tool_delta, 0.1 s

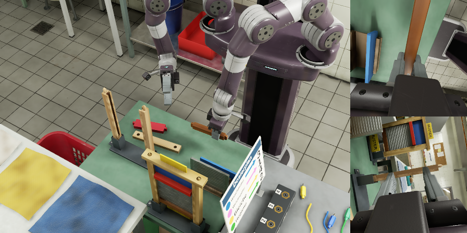R -81 1082 1031, 1 0 -100, -1 -100 0, 54. L 100 1193 937, -8 99 8, 46 -3 89, 18. Base. Camera 1305, -4 76 65, 100 5 0

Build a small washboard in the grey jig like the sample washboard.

R501500500 L545488467501501491482 B500500500
